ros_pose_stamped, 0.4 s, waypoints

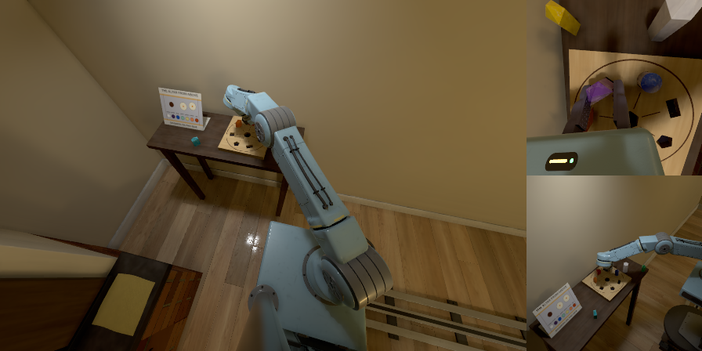R 622 356 68, 13 -52 -85, -97 -24 0, 30. Camera 5 200 699, 48 11 -87, 23 -97 0
pose: {position: {x: 0.6220, y: 0.3558, z: 0.0676}, orientation: {x: 0.757, y: -0.591, z: 0.218, w: 0.172}}
gripper: {position: 0.0305}

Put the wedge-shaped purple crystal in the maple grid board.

pose: {position: {x: 0.6228, y: 0.3551, z: 0.0542}, orientation: {x: 0.756, y: -0.592, z: 0.218, w: 0.172}}
gripper: {position: 0.0215}
